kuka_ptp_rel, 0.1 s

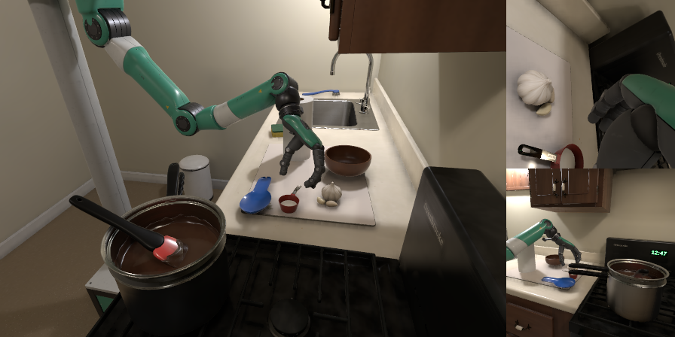R joints 8 37 79 -34 -88 8, 766 -227 1019, -23 -36 -91, 84 -54 0, 81, tips 22 7 154, 30 110 155, 6 108 155. Camera 832 -959 1445, -23 85 -48, 97 24 -5

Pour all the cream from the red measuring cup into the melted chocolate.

PTP_REL {A1 0.41, A2 -0.74, A3 -0.35, A4 0.15, A5 1.12, A6 0.30}
GRIP(76.9)
SET_index({index_x 0.0, index_y -1.1, index_z 0.0})
